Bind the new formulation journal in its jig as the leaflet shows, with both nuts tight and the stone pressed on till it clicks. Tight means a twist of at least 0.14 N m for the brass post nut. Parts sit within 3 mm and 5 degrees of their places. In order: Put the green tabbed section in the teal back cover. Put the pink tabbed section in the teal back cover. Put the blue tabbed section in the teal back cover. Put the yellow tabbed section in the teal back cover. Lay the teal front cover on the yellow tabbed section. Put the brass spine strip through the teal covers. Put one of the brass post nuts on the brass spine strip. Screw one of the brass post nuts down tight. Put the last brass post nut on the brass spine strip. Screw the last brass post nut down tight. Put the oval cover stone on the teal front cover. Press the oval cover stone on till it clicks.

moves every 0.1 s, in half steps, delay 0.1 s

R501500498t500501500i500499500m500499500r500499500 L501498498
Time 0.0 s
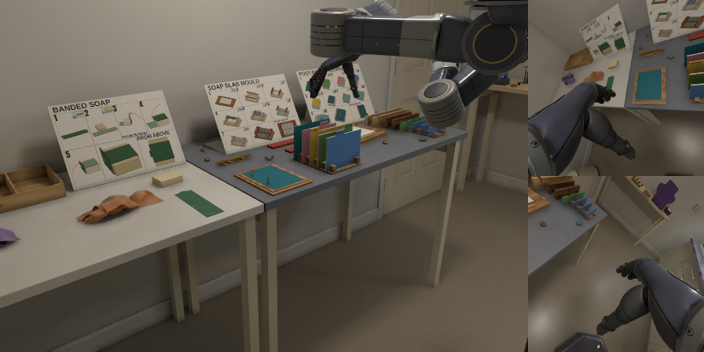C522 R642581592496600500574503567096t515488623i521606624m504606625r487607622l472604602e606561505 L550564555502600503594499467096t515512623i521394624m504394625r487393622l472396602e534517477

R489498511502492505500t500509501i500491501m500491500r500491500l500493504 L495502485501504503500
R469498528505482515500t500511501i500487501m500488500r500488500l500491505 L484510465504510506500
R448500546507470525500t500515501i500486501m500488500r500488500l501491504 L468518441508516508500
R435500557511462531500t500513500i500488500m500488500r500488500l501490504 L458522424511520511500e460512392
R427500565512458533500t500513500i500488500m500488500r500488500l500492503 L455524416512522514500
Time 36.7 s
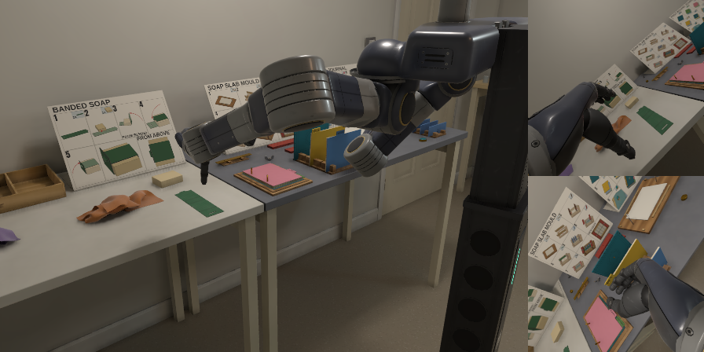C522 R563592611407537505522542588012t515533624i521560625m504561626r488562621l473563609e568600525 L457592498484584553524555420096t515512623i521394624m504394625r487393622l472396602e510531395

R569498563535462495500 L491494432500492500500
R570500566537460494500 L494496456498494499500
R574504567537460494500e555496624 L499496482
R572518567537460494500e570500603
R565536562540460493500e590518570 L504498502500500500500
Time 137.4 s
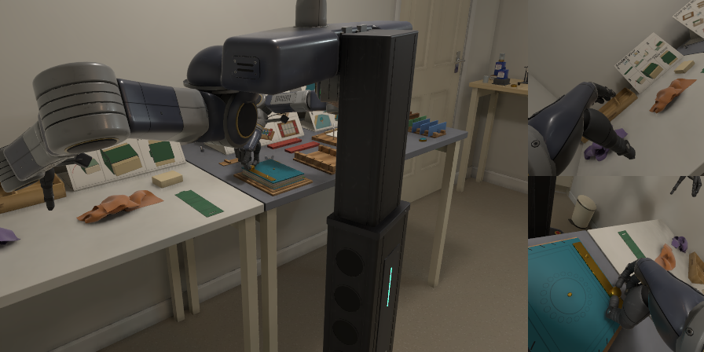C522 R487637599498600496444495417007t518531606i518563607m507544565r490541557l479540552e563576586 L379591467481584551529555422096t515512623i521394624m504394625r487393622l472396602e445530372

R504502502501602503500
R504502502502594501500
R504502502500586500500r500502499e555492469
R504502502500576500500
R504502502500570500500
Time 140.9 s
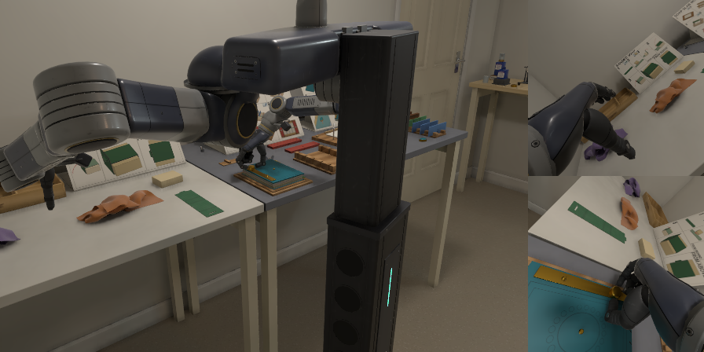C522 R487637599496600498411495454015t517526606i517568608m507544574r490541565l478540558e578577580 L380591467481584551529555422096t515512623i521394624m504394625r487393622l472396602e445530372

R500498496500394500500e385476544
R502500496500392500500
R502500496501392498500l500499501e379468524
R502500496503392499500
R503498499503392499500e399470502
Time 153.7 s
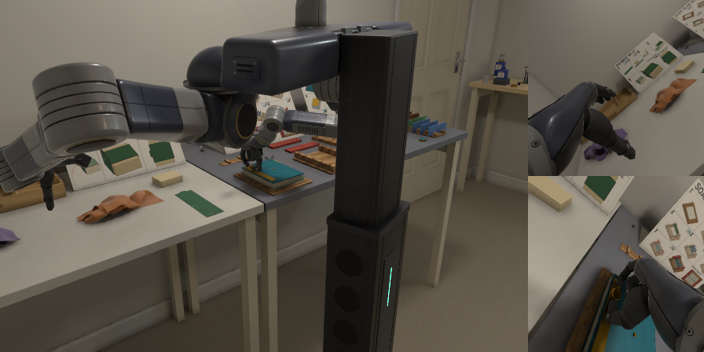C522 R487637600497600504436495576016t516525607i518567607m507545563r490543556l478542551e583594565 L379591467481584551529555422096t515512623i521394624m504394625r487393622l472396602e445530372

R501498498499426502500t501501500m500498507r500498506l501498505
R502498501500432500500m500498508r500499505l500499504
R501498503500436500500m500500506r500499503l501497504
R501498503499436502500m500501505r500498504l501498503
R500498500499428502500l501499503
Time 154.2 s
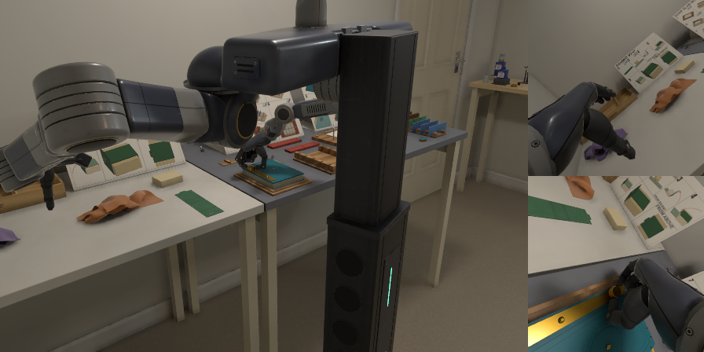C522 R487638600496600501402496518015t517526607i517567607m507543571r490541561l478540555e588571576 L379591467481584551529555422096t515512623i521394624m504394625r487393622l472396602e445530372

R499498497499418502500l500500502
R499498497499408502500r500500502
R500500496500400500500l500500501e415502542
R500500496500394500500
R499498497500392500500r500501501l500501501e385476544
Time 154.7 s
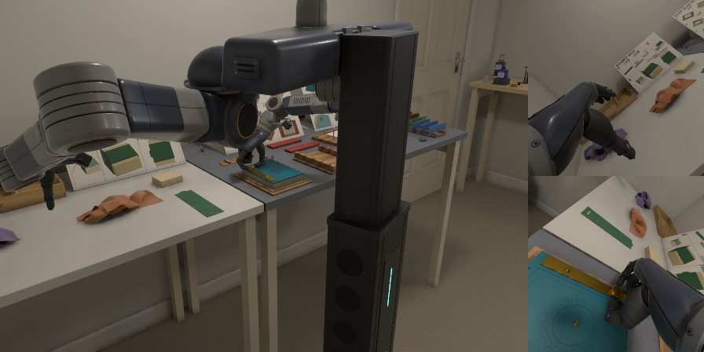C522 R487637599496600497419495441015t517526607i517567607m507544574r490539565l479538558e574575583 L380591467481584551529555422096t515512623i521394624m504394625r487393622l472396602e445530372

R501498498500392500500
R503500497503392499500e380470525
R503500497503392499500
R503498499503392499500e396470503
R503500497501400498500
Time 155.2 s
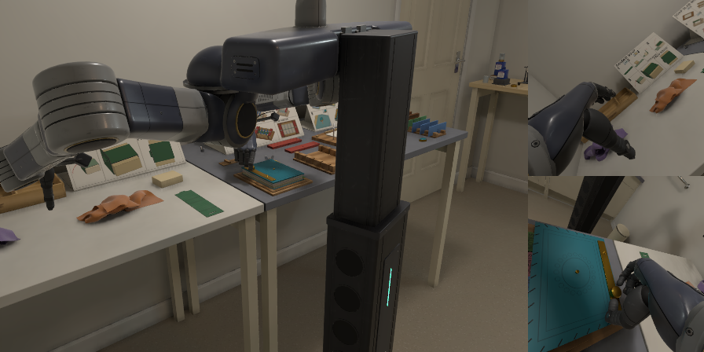C522 R486637599499600495509495401015t517526607i517568607m507544574r490540566l478539559e543569591 L379591467481584551529555422096t515512623i521394624m504394625r487393622l472396602e445530372

R504498500503414497500
R504498500503444499500
R504500502501478498500
R504500502501496498500
hold
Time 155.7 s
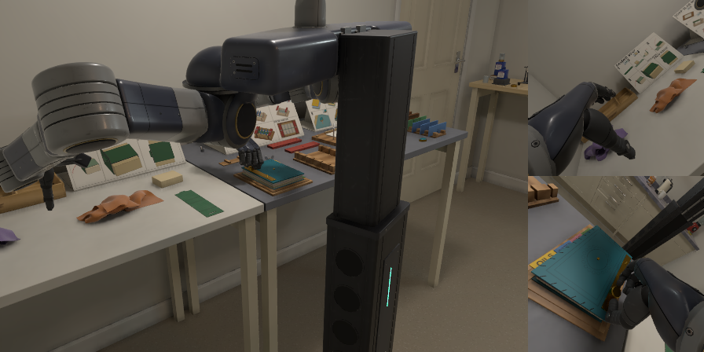C522 R487637599503600496566495425015t517526607i517567607m507544574r490540566l478539559e530565590 L379591467481584551529555422096t515512623i521394624m504394625r487393622l472396602e445530372

Rt501502500i500499501
Rt501505500i501495501
hold
R503500499t500504500i500494500
Ri500500499
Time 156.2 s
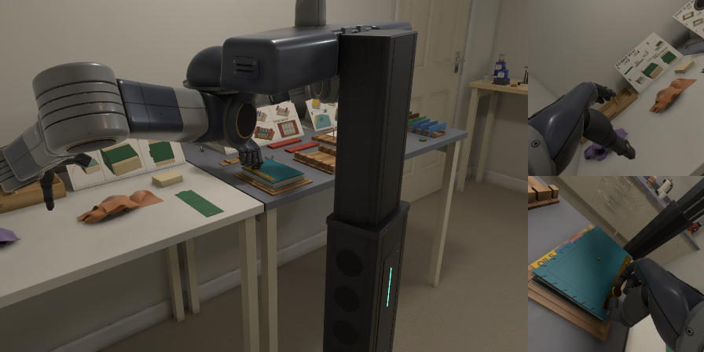C522 R487637599504600496566495425009t518530607i518564609m507544574r490540566l478539559e530565590 L379591467481584551529555422096t515512623i521394624m504394625r487393622l472396602e445530372

Rt500498499i500498498
Rt500501498i501496497m500500499r500500498l501500499
Rt500503497i501493497m500500497r500500497l501500497
Rt500504498
R502500501500520500500t500504499i501493498m500500497r500500497
R500500500500550500500m500500497r500500497l500500498e523506501
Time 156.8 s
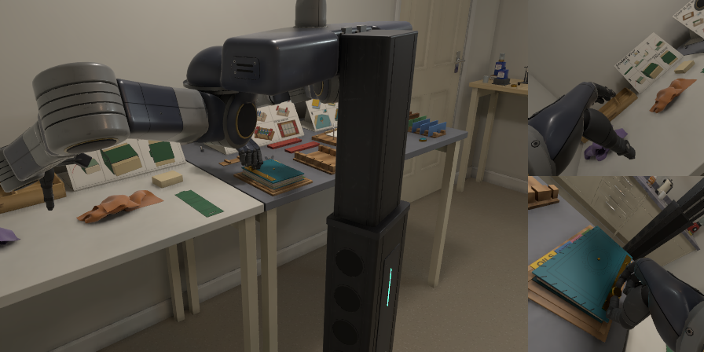C522 R487637598504600496565495424008t517530605i518563607m507544571r490540563l479539557e530565590 L379591467481584551529555422096t515512623i521394624m504394625r487393622l472396602e445530372

R499500502502574501500m500500497l500500498
R501500503499590502500i501493497m500500497r500500497l500500498e566516504
R501502503499598502500m500500497r500500497l500501498
R501502503500600500500
R501502503500600500500m500500497r500501497l500501498e605522484
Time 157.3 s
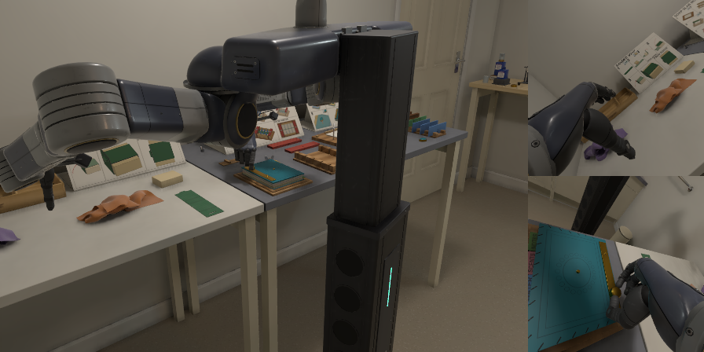C522 R487637599500600495492495400007t518531606i518563608m507544567r491540559l479540554e545569591 L379591467481584551529555422096t515512623i521394624m504394625r487393622l472396602e445530372

R501502503499600502500
R501502503501600503500
R501502503502600501500m500501498r499501499l500501499e603518457
R503502503500598500500
R504502502499592502500e575496462
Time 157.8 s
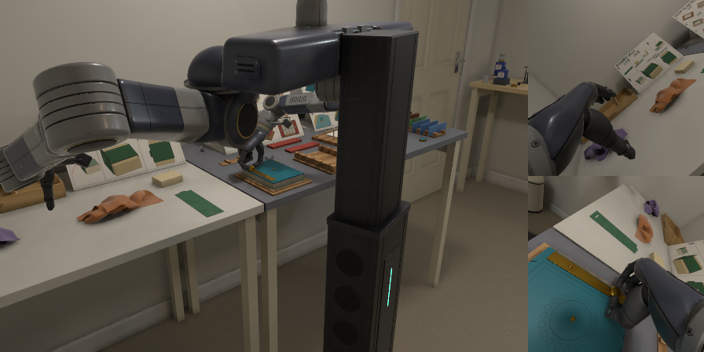C522 R486637599496600498414496448008t518531606i518563608m507544563r490541557l478541552e573575583 L380591467481584551529555422096t515512623i521394624m504394625r487393622l472396602e445530372

R504502502502584501500r500502499
R504502502502574501500
R502504501500566500500
R503504499500562500500e518508484
R503504499500560500500e513546471
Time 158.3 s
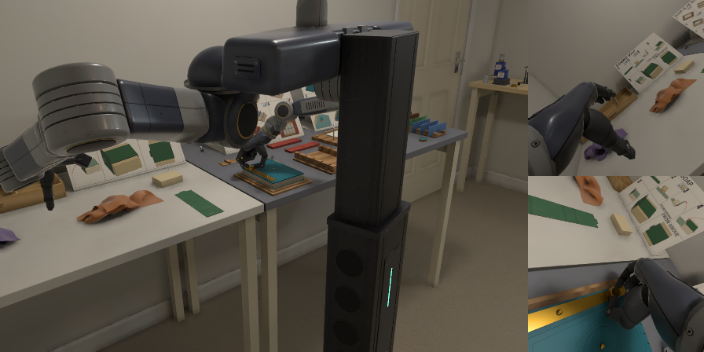C522 R487637600496600501402496519008t518531606i518562607m507545563r490543556l478542551e587570577 L379591467481584551529555422096t515512623i521394624m504394625r487393622l472396602e445530372

R501504498500560500500
R501504498502562501500
R501504498502564501500
R502504501501574498500
R500504500501586498500e432586475
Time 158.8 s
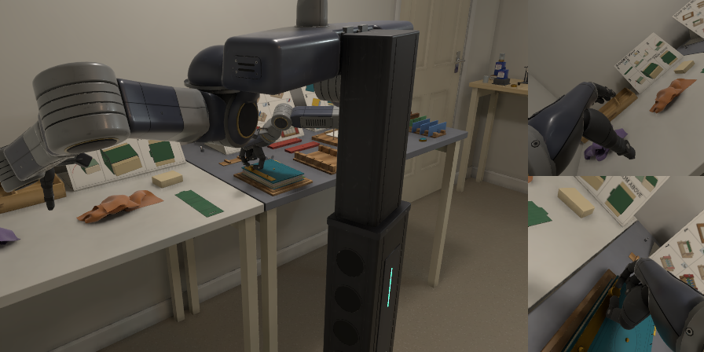C522 R487637600496600503430495571008t517531606i518562607m507545563r490543556l478542551e587587567 L380591467481584551529555422096t515512623i521394624m504394625r487393622l472396602e445530372

R500502500501588498500
R500504500501580498500
R502504501501558498500
R502504501501526498500
hold
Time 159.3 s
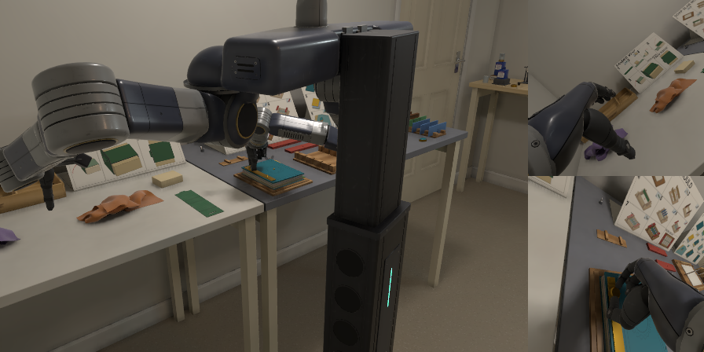C522 R488637599499600505489495599008t517530607i518562608m507545563r490543556l478542551e569604563 L379591467481584551529555422096t515512623i521394624m504394625r487393622l472396602e445530372

hold
Rt501502499i501497499
Rt499500500i500499500
R501504503501492498500t500498500i500502500
R501504503501484498500t500497501i500503500e517488505
R501504503500466500500t500495501i499505500
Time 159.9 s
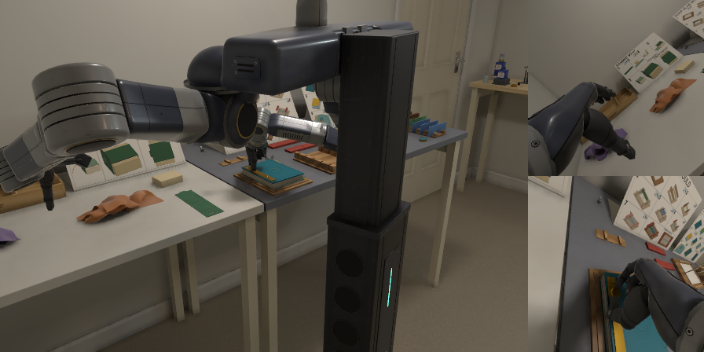C522 R487637599499600505487494599009t516530607i518562608m507545563r490543556l478542551e568605563 L379591467481584551529555422096t515512623i521394624m504394625r487393622l472396602e445530372

R503502503500444500500
R504500502500422500500t500497500e575442513
R503500499500406500500t500499499
R503498499500410500500t500501499i500501500m500500502r500499501l500499501
R503498499500420500500m500499506r500499502l500498504
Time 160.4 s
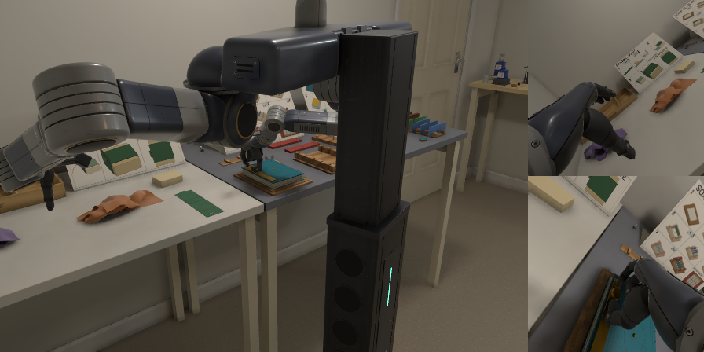C522 R487638600497600504434495575017t516524607i517567608m507545563r490543556l478542551e584592566 L379591467481584551529555422096t515512623i521394624m504394625r487393622l472396602e445530372

R502500501500428500500t501501500m500498507r500498506l500499503
R502498501499434502500m500499507r500499504l501498504
R502498501499438502500m500500506r500499507l501498503
R501498503500440500500r500499505l501499503
R500498500500434500500
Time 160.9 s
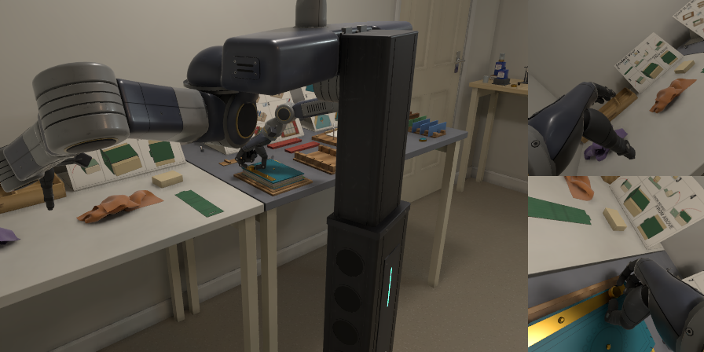C522 R487638600495600501402495518015t517525607i517568608m507543572r490541562l478539556e588569577 L379591467481584551529555422096t515512623i521394624m504394625r487393622l472396602e445530372

R499498497499424502500l500500502
R499498497499412502500r500500501
R499498497500402500500e417506541
R500500496500396500500l500501501
R499500497500392500500e388482543
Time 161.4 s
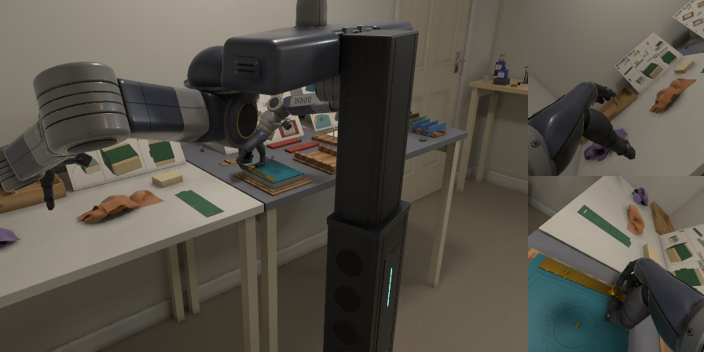C522 R487637600496600497417495445015t517525607i517568608m507544574r490540566l478538559e575574583 L380591467481584551529555422096t515512623i521394624m504394625r487393622l472396602e445530372

R500500496500392500500
R502498496501392498500e379474524
R503498497503392499500
R503498499503390499500e391468505
R503500499501398498500
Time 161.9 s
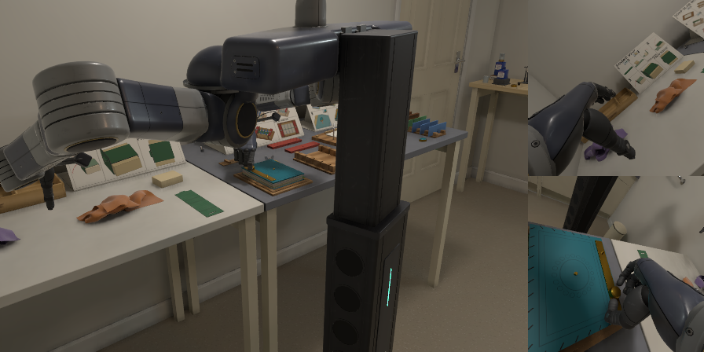C522 R486637599499600494504495400015t517525607i517568608m507544574r490540566l478539560e544569591 L379591467481584551529555422096t515512623i521394624m504394625r487393622l472396602e445530372

R503498499503412499500
R504500500503438499500
R504500502501470498500
R504500502501492498500
hold
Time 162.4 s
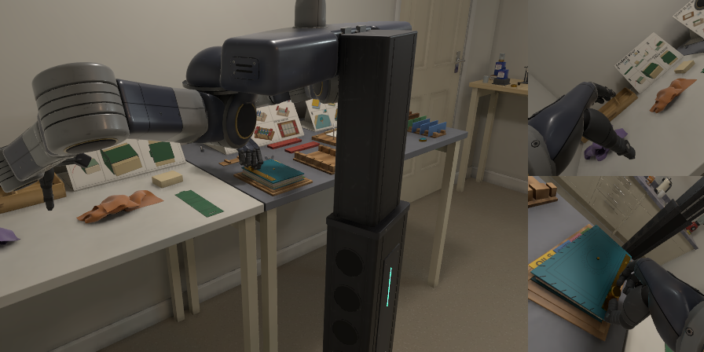C522 R487637598503600495566494425015t517525607i517568608m507544574r490540566l478539560e530565590 L379591467481584551529555422096t515512623i521394624m504394625r487393622l472396602e445530372

hold
Rt500505500i500495500
hold
Ri500495500
Rt500503500i500500499
